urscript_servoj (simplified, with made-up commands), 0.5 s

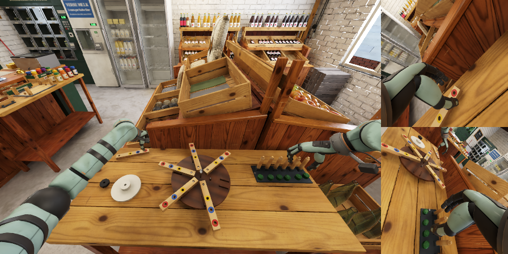R joints 25 88 -17 103 129 -69 -16, 449 -378 1012, 0 0 -100, 64 77 0, 42, tips 13 12 105, 17 67 106, 4 67 105. L joints 51 36 -28 73 58 -80 49, 646 241 898, -1 0 -100, -100 4 1, 42, tips 13 -12 105, 18 -66 106, 3 -67 105. Torso joints 271. Base. Head 1 32. Camera 134 0 1412, 79 1 -61, 1 -100 0
right: servoj([0.4318, 1.5444, -0.3008, 1.8013, 2.2445, -1.2125, -0.2713])
right: rq_move(122)
right: set_thumb([0.013, 0.012, 0.105])
right: set_index([0.017, 0.067, 0.106])
right: set_middle([0.004, 0.067, 0.105])
left: servoj([0.8951, 0.6235, -0.4971, 1.2697, 1.0059, -1.3885, 0.8504])
left: rq_move(122)
left: set_thumb([0.013, -0.012, 0.105])
left: set_index([0.018, -0.066, 0.106])
left: set_middle([0.003, -0.067, 0.105])
set_torso([0.271])
set_base([0.000, 0.000, 0.0000])
set_head([0.0131, 0.5578])

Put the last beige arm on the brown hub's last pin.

right: rq_move(121)
right: set_middle([0.004, 0.066, 0.105])
left: servoj([0.8683, 0.6068, -0.4807, 1.1586, 0.8268, -1.3836, 1.1017])
left: rq_move(123)
left: set_thumb([0.012, -0.012, 0.105])
set_base([0.000, 0.000, 0.0001])
